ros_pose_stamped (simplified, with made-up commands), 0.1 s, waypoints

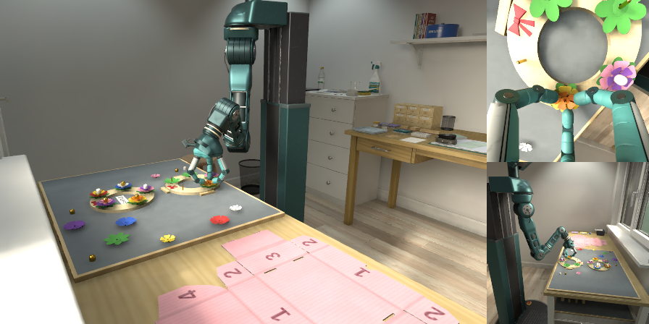R 313 261 36, 0 0 -100, -99 -14 0, 26, tips 0 -25 137, 16 9 137, -17 10 137. Base. Camera 660 1282 416, -40 -87 -28, -91 42 0
pose: {position: {x: 0.3126, y: 0.2613, z: 0.0362}, orientation: {x: 0.755, y: -0.655, z: 0.000, w: 0.000}}
gripper: {position: 0.0258}
thumb: {thumb_x: 0.0000, thumb_y: -0.0250, thumb_z: 0.1369}
index: {index_x: 0.0162, index_y: 0.0094, index_z: 0.1366}
middle: {middle_x: -0.0171, middle_y: 0.0099, middle_z: 0.1368}
base: {forward: 0.0000, left: 0.0000, turn_left: 0.000}

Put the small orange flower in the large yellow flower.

pose: {position: {x: 0.3125, y: 0.2613, z: 0.0367}, orientation: {x: 0.755, y: -0.656, z: -0.004, w: 0.000}}
gripper: {position: 0.0233}
thumb: {thumb_x: 0.0000, thumb_y: -0.0235, thumb_z: 0.1363}
index: {index_x: 0.0143, index_y: 0.0084, index_z: 0.1356}
middle: {middle_x: -0.0161, middle_y: 0.0099, middle_z: 0.1368}
